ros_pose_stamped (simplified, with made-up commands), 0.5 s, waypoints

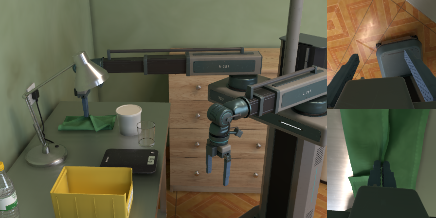R 603 -646 56, 0 1 -100, -72 -69 -1, 3. L 526 111 57, 0 0 -100, -13 -99 0, 80. Camera 1428 889 873, -59 -69 -42, -76 65 -2
right_pose: {position: {x: 0.6027, y: -0.6461, z: 0.0558}, orientation: {x: -0.920, y: 0.393, z: 0.003, w: 0.005}}
right_gripper: {position: 0.0027}
left_pose: {position: {x: 0.5258, y: 0.1106, z: 0.0565}, orientation: {x: 0.998, y: -0.065, z: 0.000, w: 0.001}}
left_gripper: {position: 0.0800}

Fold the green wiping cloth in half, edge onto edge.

right_pose: {position: {x: 0.5691, y: -0.6798, z: 0.0559}, orientation: {x: -0.920, y: 0.393, z: 0.003, w: 0.005}}
right_gripper: {position: 0.0000}
left_pose: {position: {x: 0.5258, y: 0.1107, z: 0.0564}, orientation: {x: 0.998, y: -0.065, z: 0.001, w: 0.001}}
